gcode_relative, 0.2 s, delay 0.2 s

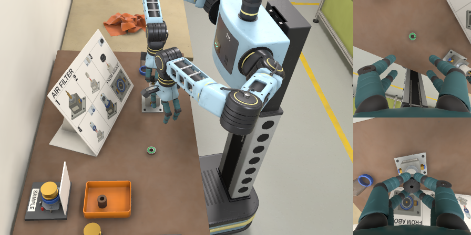R 354 -93 139, 0 0 -100, 34 94 0, 4, tips 20 -10 128, 19 11 129, -19 9 128, -19 -11 129. L 370 156 205, 0 0 -100, 27 -96 0, 65, tips 19 41 131, 19 -40 131, -19 -40 131, -19 40 131. Base. Camera 629 1024 1109, -23 -66 -72, -96 25 8

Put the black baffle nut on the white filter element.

T1 G91 G1 X0.0 Y0.0 Z-4.0 A0.0 B0.0 C0.0 S0.0
T2 G91 G1 X0.0 Y0.0 Z0.0 A0.0 B0.0 C0.0 S65.4
